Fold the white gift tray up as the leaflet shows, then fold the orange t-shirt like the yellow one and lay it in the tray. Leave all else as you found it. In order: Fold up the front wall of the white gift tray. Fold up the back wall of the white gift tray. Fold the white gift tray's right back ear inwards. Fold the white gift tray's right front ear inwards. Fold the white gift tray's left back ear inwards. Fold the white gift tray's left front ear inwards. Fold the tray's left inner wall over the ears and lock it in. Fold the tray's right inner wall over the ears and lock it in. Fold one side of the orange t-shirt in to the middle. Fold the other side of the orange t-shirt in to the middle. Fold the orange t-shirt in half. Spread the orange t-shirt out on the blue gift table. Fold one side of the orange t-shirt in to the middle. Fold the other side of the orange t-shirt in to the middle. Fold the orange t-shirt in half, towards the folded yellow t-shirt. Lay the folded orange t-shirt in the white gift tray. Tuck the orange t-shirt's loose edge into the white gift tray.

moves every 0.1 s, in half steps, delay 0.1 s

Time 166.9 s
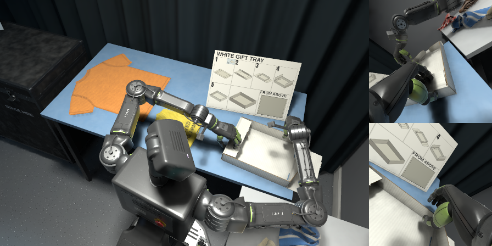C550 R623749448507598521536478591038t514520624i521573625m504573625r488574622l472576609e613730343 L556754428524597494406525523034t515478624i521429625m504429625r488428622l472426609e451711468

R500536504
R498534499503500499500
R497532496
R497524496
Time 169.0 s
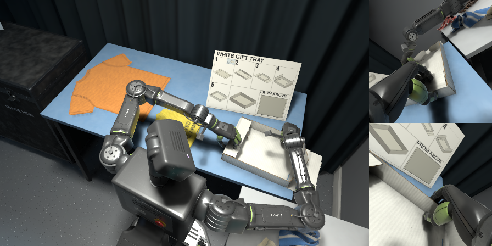C550 R625762449509596525535473590016t515528624i521560625m504560625r487557622l473559609e613735340 L555754428524597494406525523035t515478624i521429625m504428625r488428622l472426609e451711468

Ri500496500m500495500r500497500l500499500
Ri500495500m500495500r500500499l500501500 L497504501
Ri500500499m500495500
Rt500503500i500498499m500499500r500499500l500499500
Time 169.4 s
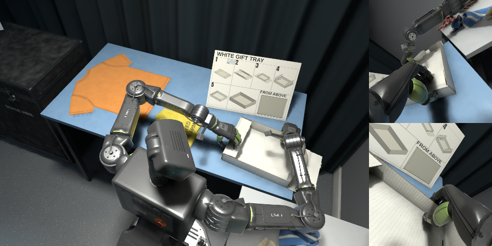C550 R625762449509596525535473590014t515526624i521556626m504555625r487555622l472558609e613735340 L555754428524597494406525523034t515478624i521429625m504428625r488428622l472426609e451711468

Rt501514497i499493497m501498498r500499500
Rt502525492i499487495m501495496r501497499
Rt504533486i499482492m501491495r501495498l501498499
Rt503524489i499484493l501498499
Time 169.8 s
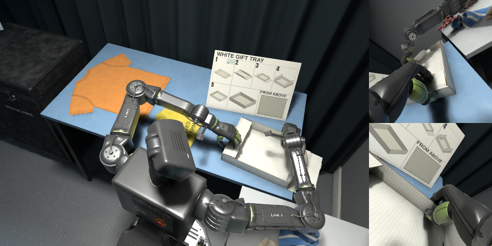C550 R625762449509596525535474590000t516539621i521553624m504552623r488553621l472556609e613735340 L555754428524597494406525523034t515478624i521429625m504428625r488428622l472426609e451711468

Rt502524489i497482492m500492497r500498499
Rt501524488i494480491m500491496r500498499
hold
hold
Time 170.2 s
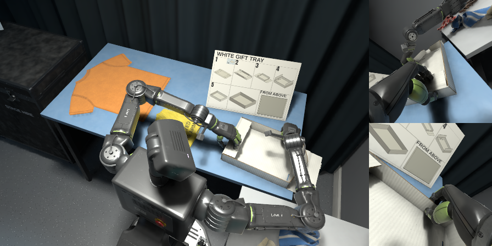C550 R625762449509596525535473590000t517540622i523552625m504551624r488551620l473555608e613735340 L555755428524597494406525523035t515478624i521429625m504428625r488428622l472426609e451711468

hold
hold
Lm499499501
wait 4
Lm500500501
hold
Ri497480490
hold
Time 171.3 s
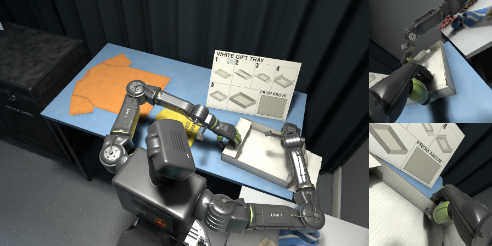C550 R625762449508596525535474590000t517540622i521552625m504551624r488551620l473555608e613735340 L555754428524597494406525523034t515478624i521429625m504429626r488428622l472426609e451711468

Lm500499500
hold
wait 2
R499496497
hold
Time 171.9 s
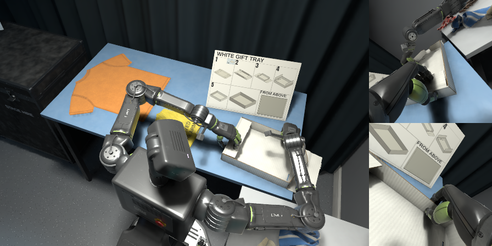C550 R625762449508596525535474590000t517540622i521552625m504551624r488551620l473555608e613735340 L555755428524597494406525523035t515478624i521429625m504428625r488428622l472426609e451711468

Lm500501500
hold
hold
R498496499504500497500t501524488i498479489
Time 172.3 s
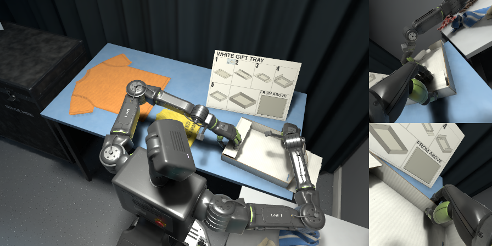C550 R625762449508596525535474590000t517540622i521552625m504551624r488551620l473555608e613735340 L555755428524597494406525523035t515478624i521429625m504428625r488428622l472426609e452711468

R496496498508500497500
R497496496511500496500
R495498496514500493500
R495498496517500492500
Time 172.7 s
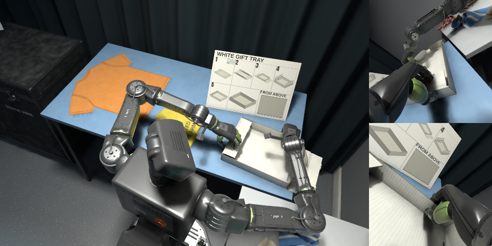C550 R625762449511595531535467588000t516540622i522552625m504551624r488551620l473555608e613735338 L556755428524597494406525523035t515478624i521429625m504428625r488428622l472426609e452711468

R496498494519500493500
R497498496513500495500
R497498496509500495500
hold
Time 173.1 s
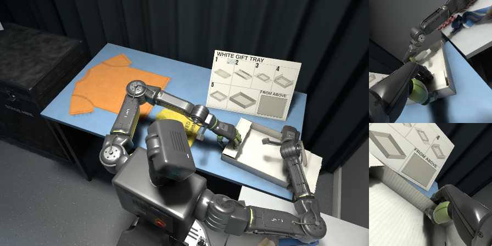C550 R624762449515590541533457584000t516539622i522552625m504551624r488551620l473555608e612736333 L555755428524597494406525523035t515478624i521429625m504428625r488428622l472426609e452711468

hold
hold
L497504501501500503500
L497506501502500505500m501501500
L497508501501502507500
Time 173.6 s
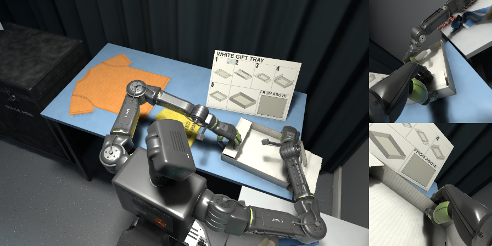C550 R624762448515590541533456584000t516539622i522552625m504551624r488551620l473555608e612736332 L556755428524597494406524523035t515478624i521429625m504428625r488428622l472426609e452711468

L499512502503502508500
L500514500502502510500
L498514499503500512500m499501501
Rt500524489i498478489 L498512499503500512500
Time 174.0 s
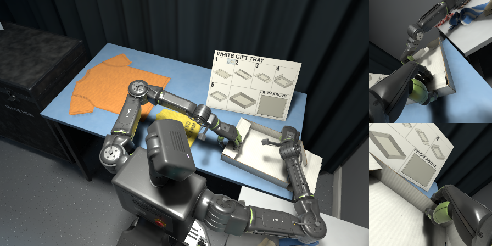C550 R624762448515590541533456584000t516539622i522552625m504551624r488551620l473555608e612736332 L556756428519598495405519524034t515478624i521429625m505430624r488428622l472426609e454711468

L497512501504500511500m499499502
L497514501502500510500
L496516503501500512500m500498502
L495516502502500510500t501499500m500497502
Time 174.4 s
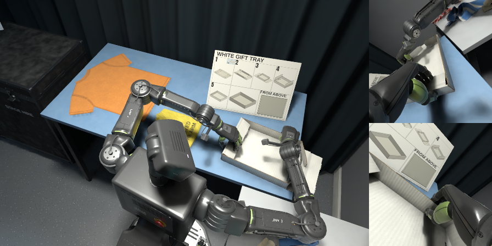C550 R624762448515590541533456584000t516539622i520552625m504551624r488551620l473555608e612737332 L556757428512599498404512525033t515478624i521429625m504431624r488428622l472426609e457709467

L495512502501500507500
Lt500499500
hold
hold
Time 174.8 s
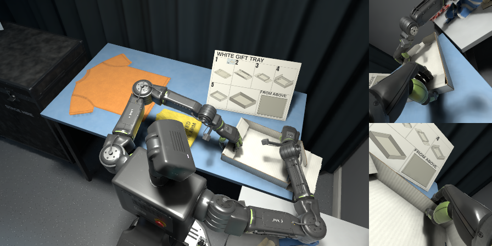C550 R624762448515590541533456584000t516539622i520552625m504550624r488551620l473555608e612737332 L556759428508600498404508526034t515478624i521429625m504428626r488428622l472426609e459709466

L495510502500498504500t500495500i500504500m500501500r500505500l500505500
L495512502
L495514502502500505500t500499500r500502500l500505500
L493518501501500507500i500504500r499500500l500505500
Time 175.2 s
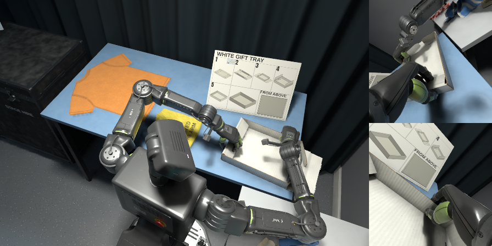C550 R624762448515590541533456584000t516539622i520552625m504550624r488551620l473555608e612737332 L556759429507600499404507525031t515476625i521432625m504428626r488430622l472430609e459709466

L492518503501498507500t500501500l500505500
L489518504501498507500t500498499i500499500l500502500
L489516504501500507500t501491498i500502499m500503499r500501500
L489516504500500509500
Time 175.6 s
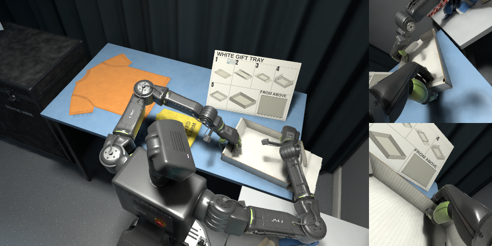C550 R624762448515590541533456584000t516539622i520552625m504550624r488551620l473555608e612737332 L555761429504600500403504525029t515475624i521433625m504428626r487428622l472434609e460709466

L489514504
Lt500497500l500502500
Ri499478488m501492496r500499500 L490510502r501502500
hold
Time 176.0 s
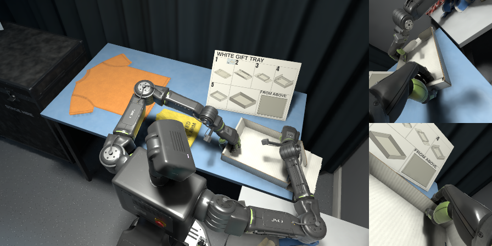C550 R624762448515590541533456584000t516539622i520552625m504550624r488551620l473555608e612737332 L555762429502600500403502526023t515470624i521434625m504430625r487428622l472433609e460709466

Lt500497499i500503500m500502500
hold
Lm500502500r500502499
Lt500496499i500503499r500503499
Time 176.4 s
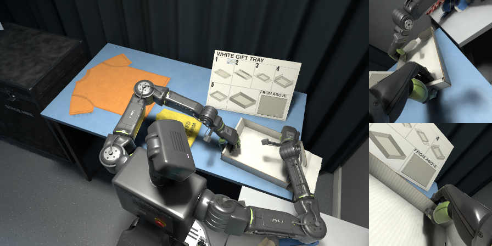C550 R624762448515590541533456584000t516539622i521551625m505550624r488551621l473555608e612737332 L554762429502600501403501526022t515470623i521435625m504430625r488429622l472433609e460709466

Lt500494499i500504499m500503499
Lr500502500
Lt501493498i500504499l500503500
Lt501491498i500505499m500503500
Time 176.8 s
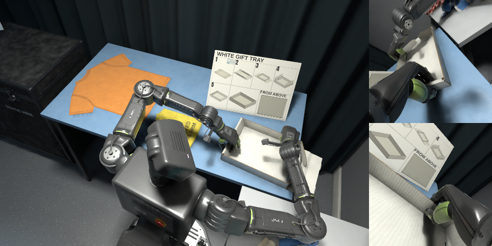C550 R624762448515590541533456584000t516539622i521551625m505550624r488551621l473555608e612737332 L554762429501600501403501526020t515469623i521436625m504431625r488430621l472433609e460709466

Lt501490498r500503499
Lt501490497i500506499l500504499
Lt502488496i500507498m500505498
Lt502486496i500508498
Lt502485496i500508498
L493504501t502484495i500509498m500505499
L493502501t502483494m500506498
L495498502t502482494i499510497
L495496502t503480493i499511496m501507498
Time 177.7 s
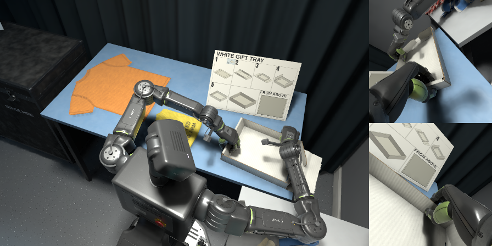C550 R624762448515590541533456584000t516539622i521551625m505550624r488551621l473555608e612737332 L554762429501600500403501526018t515468623i521437625m504432625r487430621l472433609e460709466

Ri498477487m500493496
Lt503478492i499512496m500508498r500503500
hold
Lt503476491i500513496
Lt504475490i500514495m500508497r500504499
Lt504473489m501509497r500505499
hold
Lt504471488i499515495m500510497
hold
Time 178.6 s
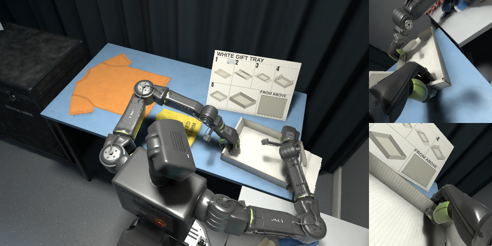C550 R624762448515590541533456584000t516539622i520551625m504550624r488551621l473555608e612737332 L554762429501600500403501526017t515468624i521438625m504433625r487431622l472434609e460709466

Lt505469486i499516494l499504500
hold
Lt506468485i500517494r501505499l500504500
Lm501510496l501505499
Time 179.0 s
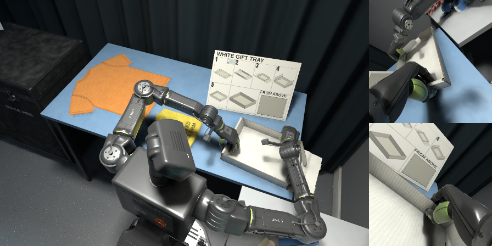C550 R624762448515590541533456584000t516539622i520551625m504550624r488551621l473555608e612737332 L554762429501600500403501526016t515467624i521439625m504433625r487432622l472434609e460709466

L496498500498498499500
L496498500498498495500
L493498501498496490500
L493498501496496485500
L493498501495498482500
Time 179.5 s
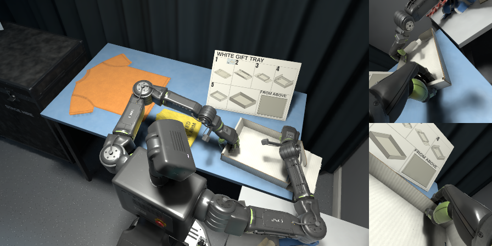C550 R624762448515590541533456584000t516539622i520551625m504550624r488551621l473555608e612737332 L554762429505600499404505526016t516467624i522439625m505434625r488432622l473434609e458710466

L493496501495498482500
L493496501495498487500
L495496502498496490500i498518493m500509497r500506498
hold
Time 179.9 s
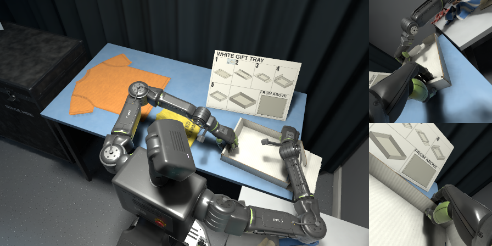C550 R624762449515590541533456584000t516539622i520551625m504550624r488551621l473555608e612737332 L553762429516599496405516526015t516466623i522438625m505434625r488431622l473432609e453714468

hold
L497496501499498497500
hold
L496496503
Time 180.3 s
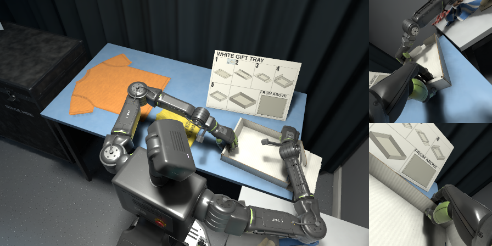C550 R624762449515590541533456584000t516539622i520551625m504550624r488551621l473555608e612737332 L553762429518598495405518526014t516466623i522438625m505434625r487432622l472432609e452714468

hold
hold
Rt499524488 L498498499500500500500
hold
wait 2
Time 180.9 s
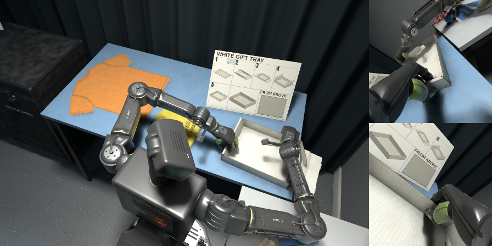C550 R624762449515590541533456584000t516539622i520551625m504550624r488551621l473555608e612737332 L554762429517598495406518528014t516466623i522438625m505434625r487432622l472433609e453714468

L498498499500500500500
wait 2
Lt504470486i498519492
hold
Lt502484495i500510497m500504499r500502500l500503500
Lt501500500i501500500m501500500r501500500l501500500
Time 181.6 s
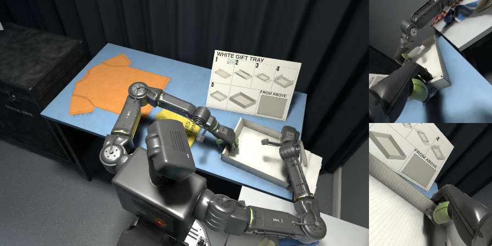C550 R624762448515590541533456584000t516539622i520551625m504550624r488551621l473555608e612737332 L554762429516598495406517529014t515466623i520438625m505435625r487432621l472433609e453714468

Lt501502500i501498500m500498500r500498500l500498500
Lt500504500i501496500m500496500r500496500l500497500
Lt500508500i500493499m499494499r500494500l500496500
Lt500509500i500494499m499494499r500494500l500495500
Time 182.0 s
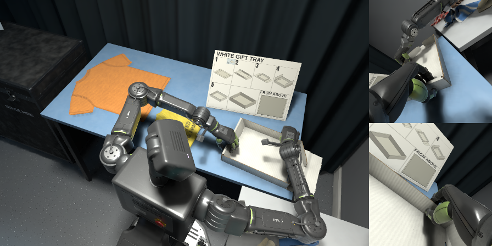C550 R624762448515590541533456584000t516539622i520551625m504550624r488551621l473555608e612737332 L554762429517598495406518528023t516470624i522433626m505430626r487428622l472430610e453714468

Lt500506501r500495500l500497500
Li499498500r500497500
hold
Lr500501500
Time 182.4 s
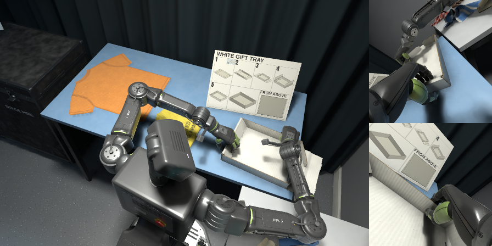C550 R624762448515590541533456584000t515539622i520551625m504550624r488551621l473555608e612737332 L554762429517598495406518528036t515477624i521427625m504424625r487422622l473427610e453714468

L497500501502498501500i500501501m500501501r500505500
L498500504501494503500m500502501r500507500
L500500504502492510500t499500500i500503500
L502504501505494518500m500503500r500506499
L504506497505496522500r500506499
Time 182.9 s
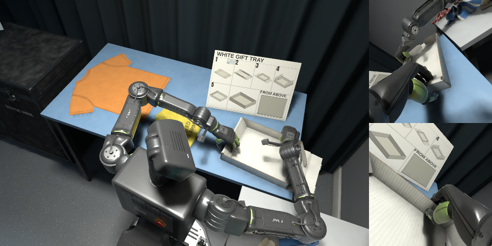C550 R624762448515590541533456584000t516539622i520551625m504550624r488551621l473555608e612737332 L554762430514599496404515525035t515477625i521428626m504426626r487425622l473427610e454713468

Rt500524489 L505506498506498525500r500506499
L505508498506498525500m500501500
L504508500506496525500m500502500
L503506499505498522500
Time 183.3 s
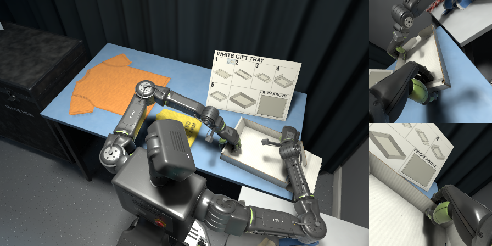C550 R624762448515590541533456584000t516539622i520551625m504550624r488551621l473555608e612737332 L555763429497600501403497523033t515477625i521430625m504428626r487429621l473427610e463708465

L503504499504498515500r500503500
Rt500523490r500498499 L500502500503498508500
hold
hold
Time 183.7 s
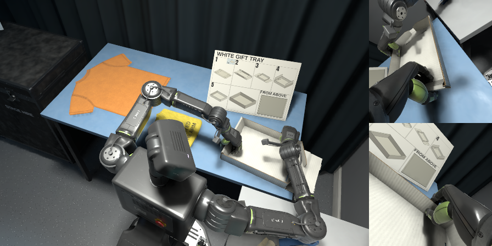C550 R624762448515590541533456584000t516539622i520551625m504550624r488550620l473555608e612737332 L556764429485599504404484521033t515477625i521430625m504429626r487430621l473427610e469706462

Lt500494500i500505500m500506500r500501500l500504500
Lr500500501
Lt500499500i500505500m500506500l500504500
Li500505500m500501499r500499500l500505500
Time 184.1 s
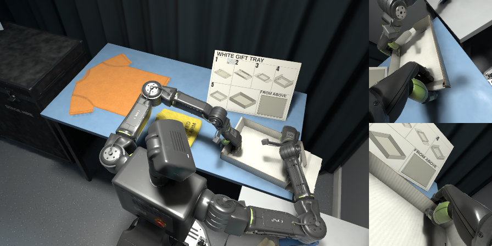C550 R624762448515590541533456584000t516538622i520551625m504550624r488550620l473555608e612737332 L555764430485599504404484521028t515476625i521434625m504432626r487430622l473430610e469706462

Li500505500l500505500
L496500500i500505500l500506500
Lt501497500i500501500l500501500
Lt502484496i500507498m500505499r500502500l500502499
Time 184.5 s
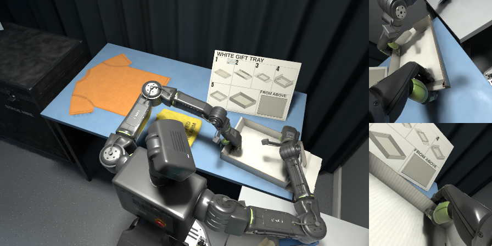C550 R624762448515590541533456584000t516538622i520551625m504550624r488550620l473555608e612737332 L555764430485599504404484521027t514477625i521438626m504432625r487429622l472434610e469706462

Lt503470490i500513494m500508497r500503499l500503499
Lt504462484i499519492m500511496r500505499
Lt505464485m501512496
Lt505464485
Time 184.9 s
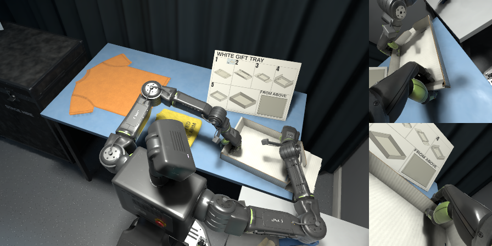C550 R624762448515590541533456584000t516538622i520551625m504550624r488550620l473555608e612737332 L555764430485599504404484522022t514473624i521441625m504432625r487430621l472434609e469706462

L495498502r501505499
L495500502m500511496l501504499
L494500504
hold
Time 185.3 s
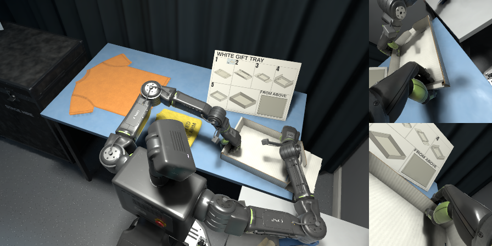C550 R624762448515590541533456584000t516539622i520551625m504550624r488550620l473555608e612737332 L555764430485599504404485522019t514471624i520441624m505434625r488432621l472435609e468706462

L495500502
hold
hold
Lt505468486r500504499
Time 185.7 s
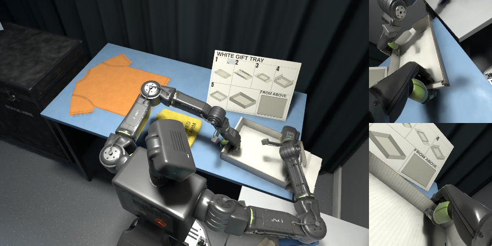C550 R624762448515590541533456584000t516539622i520551625m504550624r488550620l473555608e612737332 L554765430485599504404485522017t514470623i520442624m504435625r488432621l472434609e468706462

hold
Ri499476487m500494497
hold
hold
